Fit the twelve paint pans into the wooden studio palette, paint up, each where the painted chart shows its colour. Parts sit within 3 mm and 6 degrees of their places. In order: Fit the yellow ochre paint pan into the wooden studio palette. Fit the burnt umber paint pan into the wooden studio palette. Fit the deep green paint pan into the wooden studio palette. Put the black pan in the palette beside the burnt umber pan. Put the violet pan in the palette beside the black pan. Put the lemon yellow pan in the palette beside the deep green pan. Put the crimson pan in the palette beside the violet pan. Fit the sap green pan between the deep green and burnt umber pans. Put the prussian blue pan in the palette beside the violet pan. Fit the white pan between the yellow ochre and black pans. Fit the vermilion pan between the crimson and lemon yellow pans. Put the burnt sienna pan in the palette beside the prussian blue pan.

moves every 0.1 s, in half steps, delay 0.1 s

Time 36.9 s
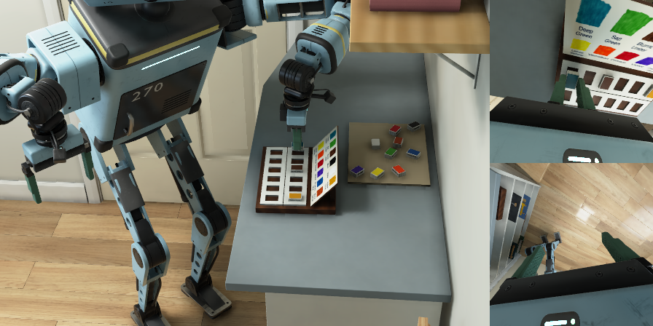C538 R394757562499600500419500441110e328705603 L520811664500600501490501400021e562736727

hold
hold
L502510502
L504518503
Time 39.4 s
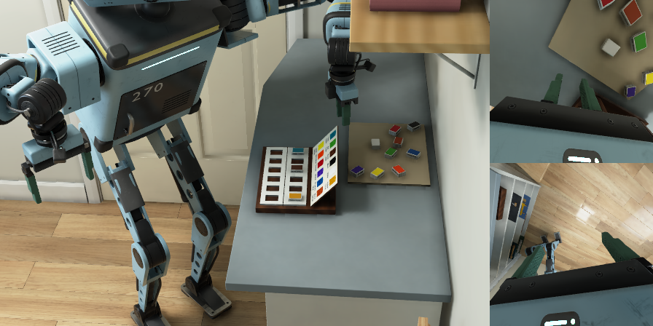C538 R394757562499600500419500441110e328705603 L556807686505600502524501403034e557740761

L610510510501480494500
L612508511501480494500
L607510512501480494500
L601512515501480496500e507496479
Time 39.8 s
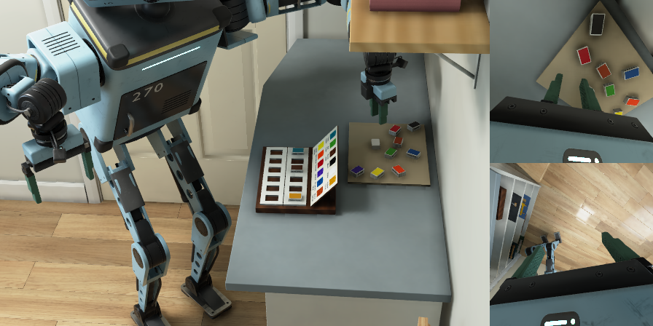C538 R394757563499600500419500441110e328705603 L581808688507600504539501408034e558741760

L593514516501480496500e508494473
L571514511501482494500
L547514507501484494500
L524508504
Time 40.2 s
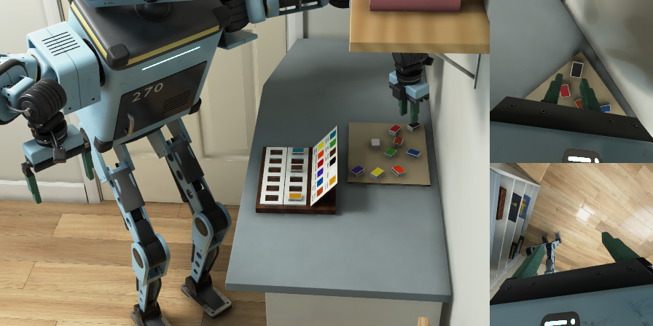C538 R394757562499600500419500441110e328705603 L601811692509599506552500415034e559740755

L508502501
L500500498500500500500
hold
hold
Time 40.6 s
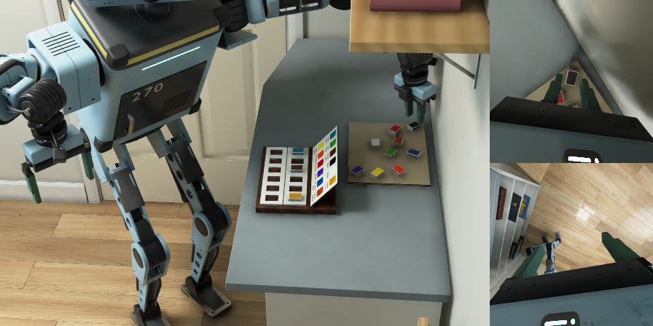C538 R394757563499600500419500441110e328705603 L604812692510599507556500417034e560741753

L498514500500498500500
L498526498500496498500
L498528498
L500522498
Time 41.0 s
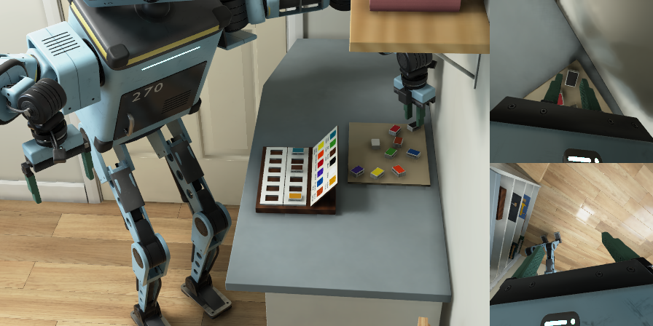C538 R394757563499600500419500441110e328705603 L604815692510599507557500418034e560741752

L500512500
hold
hold
L500500500500500500482
